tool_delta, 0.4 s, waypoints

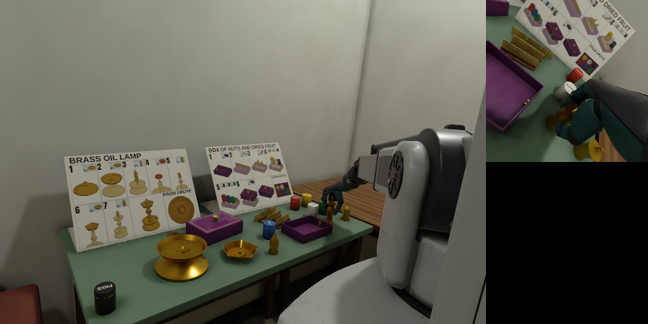R 378 434 1125, -1 100 0, -63 0 77, 26, tips 15 25 122, 24 65 123, 6 65 123, -8 30 73, -17 30 64. Base. Camera 493, 1 22 97, 100 -6 0

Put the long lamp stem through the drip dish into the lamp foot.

R502500479500500500485t501511498i499493498m500495498r500498494l501500497 B500500500
